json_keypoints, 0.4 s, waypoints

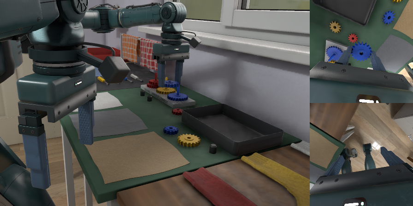R 334 -113 130, 0 0 -100, 0 -100 0, 110. L 384 416 114, 0 -1 -100, -65 -76 0, 56. Base. Camera 530 -422 327, -21 92 -32, 97 23 3
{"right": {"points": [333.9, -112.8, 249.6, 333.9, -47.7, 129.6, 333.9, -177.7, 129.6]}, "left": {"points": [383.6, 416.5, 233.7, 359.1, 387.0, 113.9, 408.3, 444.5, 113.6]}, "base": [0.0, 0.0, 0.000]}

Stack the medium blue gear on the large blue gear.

{"left": {"points": [391.2, 552.8, 221.7, 366.6, 530.9, 101.8, 416.1, 572.6, 101.5]}}
